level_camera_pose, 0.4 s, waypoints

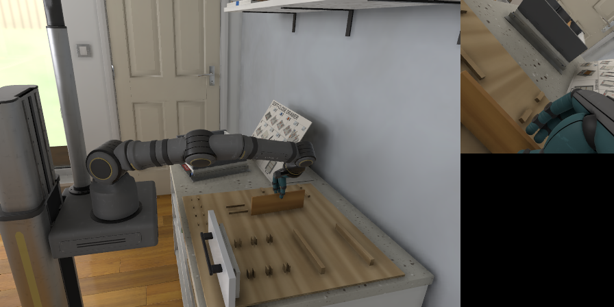R 181 546 998, 0 100 0, -30 0 95, 18, tips 12 24 105, 18 54 105, 4 55 105. Base. Camera 627, 1 37 93, 100 -2 0
R545637500500600500470500595018t500500500i500500500m500500500 B500500500

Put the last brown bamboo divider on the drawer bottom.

R545640500500600500470500595018
